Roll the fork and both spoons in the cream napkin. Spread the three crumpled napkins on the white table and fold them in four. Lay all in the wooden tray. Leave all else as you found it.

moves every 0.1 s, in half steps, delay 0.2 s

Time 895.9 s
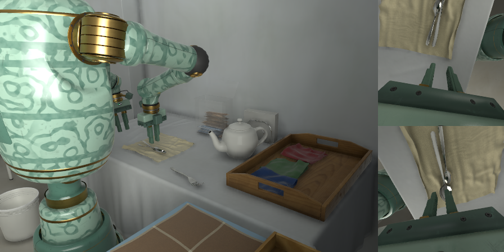C518 R460612537500600506571496570019e502527484 L420609567518597483431500428028e339542581

R546494411496508502500
R545496416499506501500
R545500421499506501500
R545504424497508500500
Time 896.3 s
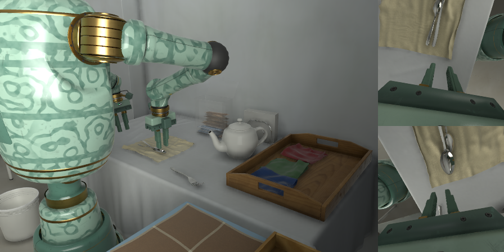C518 R469610518499600504575498566022e515524469 L420609567518597483431500428028e339542581

R545510424497508500500
R545514421497506500500
R544514425497506500500
R540514433497506500500
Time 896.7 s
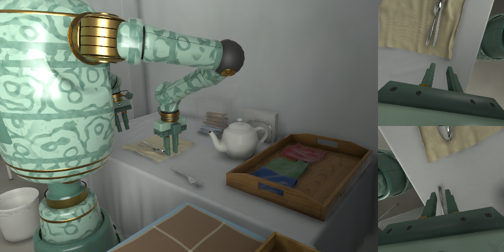C518 R479611501498600504578499562022e523523452 L420609567518597483431500428028e339542581

R529512450
R519508466499504499500
R510502484
hold
